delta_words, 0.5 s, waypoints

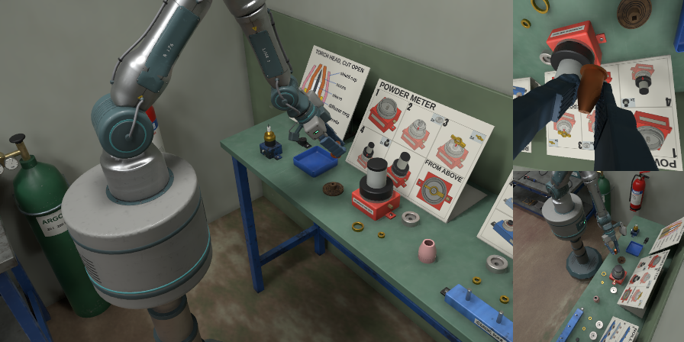R 155 801 1190, 58 81 9, -6 -7 100, 24. Camera 1006, -6 59 81, 99 11 0

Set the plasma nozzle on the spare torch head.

R left 118 up 7 away 168 ccw 31 tipright 2 close 23
